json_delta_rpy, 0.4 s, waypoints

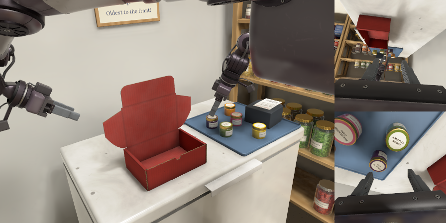R 543 -198 959, 33 20 -92, -57 82 -3, 78. L 552 344 1094, 1 -80 -60, 100 2 -2, 50. Base. Camera -151 459 1363, 78 -48 -40, -55 -84 -6

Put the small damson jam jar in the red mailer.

{"right": {"position": {"x": 33.0, "y": -26.2, "z": -9.2}, "rotation": {"roll": -0.3, "pitch": 3.2, "yaw": 1.1}}, "left": {"position": {"x": 1.2, "y": 0.1, "z": 1.8}, "rotation": {"roll": -0.3, "pitch": 0.0, "yaw": -0.3}}, "base": {"forward": -0.3, "left": 0.2, "turn_left": 0.0}}
